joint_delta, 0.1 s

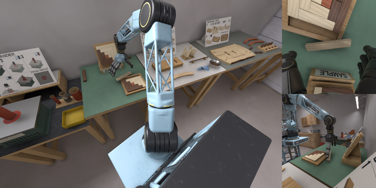R joints 38 41 28 90 -14 58 -96, 735 -203 83, -5 13 -99, 2 99 13, 152, tips 0 -110 164, 30 109 166, 0 108 166, -30 108 166. Torso joints 454. Base. Camera -1 156 748, 48 -38 -79, -62 -78 0

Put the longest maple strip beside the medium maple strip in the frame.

R504504501508500482497500t500500500i500500500m500500500r500500500 B500500500
